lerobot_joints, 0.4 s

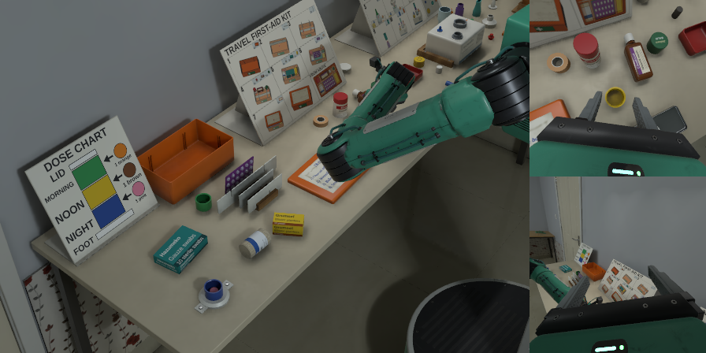R joints 24 40 -4 141 -114 55 -14, 501 -162 482, 66 75 -7, 73 -60 33, 110. L joints 49 23 -79 102 28 -70 -129, 567 -17 61, 46 -25 -85, -47 -88 1, 58. Torso joints 730. Base. Camera -461 1435 1319, 54 -53 -65, -70 -71 -1
{"right_j1.pos": 23.7, "right_j2.pos": 39.9, "right_j3.pos": -3.9, "right_j4.pos": 140.6, "right_j5.pos": -114.3, "right_j6.pos": 54.9, "right_j7.pos": -13.7, "right_grip.pos": 100, "left_j1.pos": 48.8, "left_j2.pos": 23.0, "left_j3.pos": -78.8, "left_j4.pos": 101.9, "left_j5.pos": 28.2, "left_j6.pos": -69.9, "left_j7.pos": -129.0, "left_grip.pos": 53, "t1.pos": 729.7, "forward.pos": 0.0, "left.pos": 0.0, "turn_left.pos": 0.0}

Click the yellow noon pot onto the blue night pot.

{"right_j1.pos": 23.7, "right_j2.pos": 39.9, "right_j3.pos": -3.9, "right_j4.pos": 140.6, "right_j5.pos": -114.3, "right_j6.pos": 54.9, "right_j7.pos": -13.7, "right_grip.pos": 100, "left_j1.pos": 48.7, "left_j2.pos": 23.3, "left_j3.pos": -78.8, "left_j4.pos": 101.9, "left_j5.pos": 28.2, "left_j6.pos": -69.6, "left_j7.pos": -129.1, "left_grip.pos": 53, "t1.pos": 729.7, "forward.pos": 0.0, "left.pos": 0.0, "turn_left.pos": 0.0}
